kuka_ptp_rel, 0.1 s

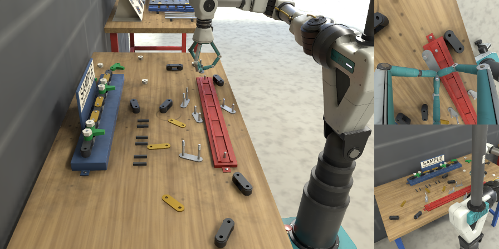R joints 77 95 -64 109 -86 96 77, 385 -476 59, 0 0 -100, -45 89 0, 3, tips 0 -7 167, 8 4 167, -8 4 167. Torso joints 272. Base. Camera 708 851 666, -17 -83 -53, -98 18 3

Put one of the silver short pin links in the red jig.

PTP_REL {A1 -0.05, A2 0.11, A3 -0.08, A4 -0.12, A5 0.05, A6 -0.14, A7 -0.22}
GRIP(0.0)
SET_base({forward -3.5, left 17.7, turn_left -0.12})
